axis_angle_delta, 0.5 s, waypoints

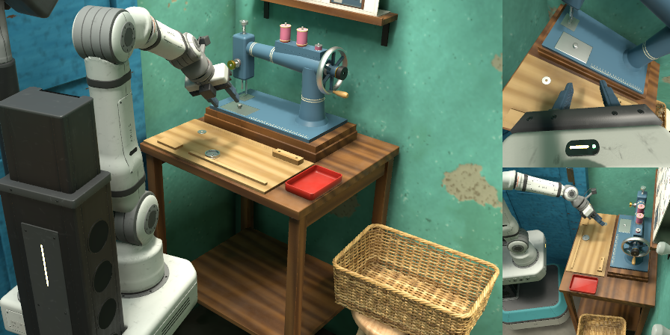R 523 -19 133, 63 -20 -75, 11 -93 34, 50. Base. Camera -974 -716 793, 82 34 -46, 39 -92 1

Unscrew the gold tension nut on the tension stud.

position: 8.5 4.3 1.8; rotation: -0.54 -0.82 0.19 33.4
base: 0.0 0.0 0.0
